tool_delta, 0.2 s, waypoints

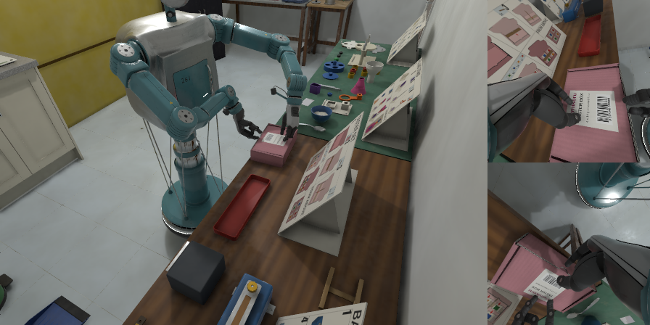R 45 712 1023, 86 33 -38, -24 93 27, 13, tips 15 27 124, 15 67 125, 7 43 74. L 154 697 991, -27 95 12, -19 -18 97, 13, tips 15 -27 124, 15 -66 126, 6 -44 74. Base. Camera 772, -2 65 76, 100 2 0

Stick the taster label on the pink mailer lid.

R500500501500500500501t500500500i500500500m500500499 L505506507499500500501t500500500i499500500m500500500 B500500500
